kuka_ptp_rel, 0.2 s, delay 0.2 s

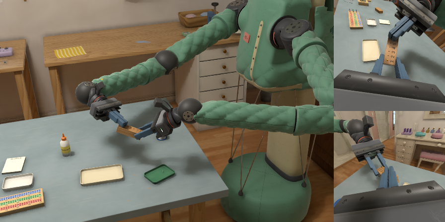R joints 73 -16 -42 31 -72 83 -90, 920 378 174, -40 87 -28, 87 46 17, 2. L joints 59 70 -61 105 -102 31 2, 871 408 135, 74 -47 -48, -53 -85 0, 30. Torso joints 574. Camera 1213 1591 856, -31 -83 -46, -93 37 -4

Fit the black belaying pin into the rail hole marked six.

R: PTP_REL {A1 0.02, A2 0.01, A3 0.00, A4 0.04, A5 0.01, A6 0.00, A7 0.05}
R: GRIP(12.6)
L: GRIP(19.5)
